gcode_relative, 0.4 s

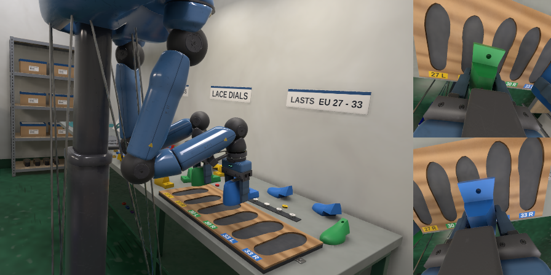R 288 -265 120, 13 -3 -99, 3 -100 4, 57. L 282 -75 120, 8 -11 -99, 4 -99 12, 51. Base. Camera -335 -898 436, 59 79 -15, 80 -59 9

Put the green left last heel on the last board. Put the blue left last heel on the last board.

T1 G91 G1 X0.0 Y0.0 Z0.0 A0.0 B0.0 C0.0 S46.6
T2 G91 G1 X0.0 Y0.0 Z0.0 A0.0 B0.0 C0.0 S41.3
M100 (base) -0.1 -56.9 0.0
